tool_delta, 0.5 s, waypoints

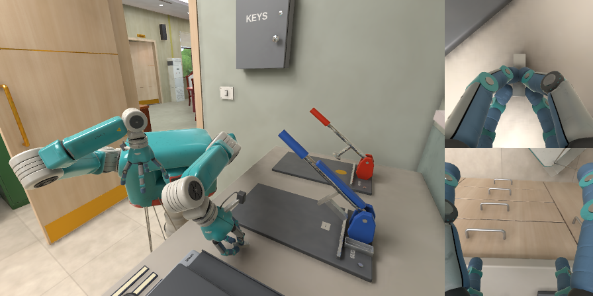R -280 360 642, 0 100 0, 97 0 24, 126, tips 0 -73 123, 72 0 123, 0 72 123, -72 0 123. L 31 422 416, 56 81 19, 75 -40 -53, 11, tips 0 7 124, 7 0 124, 0 -18 123, -18 0 123. Camera 458, -1 36 93, 100 2 0

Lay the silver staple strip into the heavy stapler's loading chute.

R500500500 L522514480499500507489t500495497i493500496m500508498r507500498
